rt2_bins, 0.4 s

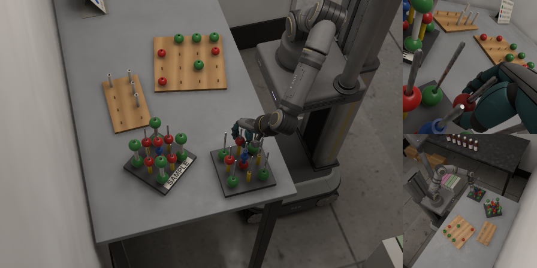R 359 286 102, 21 9 -97, 34 -94 -1, 25, tips 13 21 104, 18 58 105, 3 58 105. Base. Camera 718 1083 1484, -15 -52 -84, -96 27 1

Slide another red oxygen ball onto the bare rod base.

0 129 128 139 128 128 128 171 128 116 131 128 136 130 127 133 129 128 128 128
